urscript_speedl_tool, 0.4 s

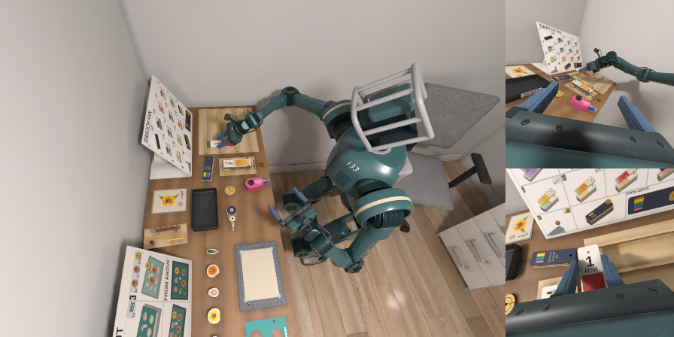R -96 924 763, -73 68 -9, -13 -1 99, 41. L 176 818 412, -56 7 83, 82 -9 56, 110. Base. Camera 1004, 6 83 55, 100 -7 0

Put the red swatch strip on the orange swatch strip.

speedl(in_tool([-0.092, -0.188, -0.071, 0.01, 0.02, 0.01]), a=5) # right
rq_move(181) # right
speedl(in_tool([0.000, 0.000, 0.000, 0.00, 0.00, 0.00]), a=5) # left
rq_move(0) # left
set_base([0.000, 0.000, 0.000])
